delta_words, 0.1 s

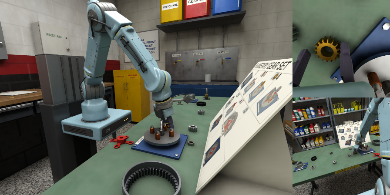R 91 232 559, 27 96 11, 36 0 -93, 58. Camera 256, -1 20 98, 100 3 0

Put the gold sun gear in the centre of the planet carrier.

R down 3 tipaway 0
